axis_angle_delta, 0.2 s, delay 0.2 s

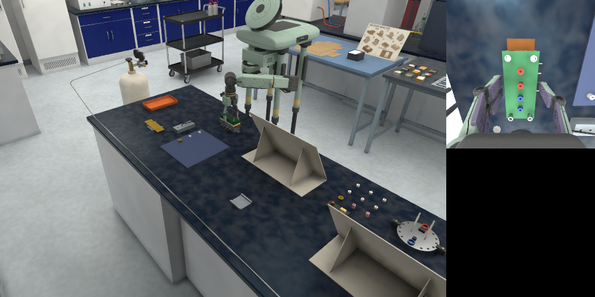R 552 153 73, 0 0 -100, 100 -1 0, 70. Base. Camera 1719 1460 1027, -54 -63 -56, -76 65 0

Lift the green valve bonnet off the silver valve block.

position: 0.0 0.0 0.0; gripper: 3.0
base: 0.0 0.0 0.0
